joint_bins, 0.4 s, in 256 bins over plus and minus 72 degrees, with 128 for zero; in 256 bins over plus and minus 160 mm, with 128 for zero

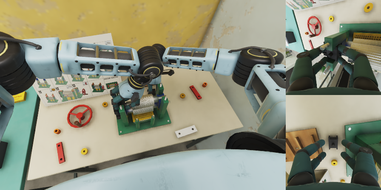R joints 67 37 -91 89 -108 76 63, 480 -155 61, 0 0 -100, -99 14 0, 39, tips 19 -28 131, 19 28 131, -19 28 131, -19 -28 131. L joints 93 -1 -106 92 -87 100 1, 363 7 183, 1 45 -89, -2 -89 -45, 24, tips 18 18 130, 19 -22 131, -19 -21 131, -19 19 130. Torso joints 768. Base. Camera 118 -18 651, 48 -11 -87, -23 -97 0

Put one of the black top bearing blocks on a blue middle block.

123 124 126 120 125 122 126 67 128 132 128 128 124 128 128 124 128 128 132 128 131 128 129 129 131 129 128 75 128 131 128 128 123 128 128 123 128 128 132 128 128 128 128 128
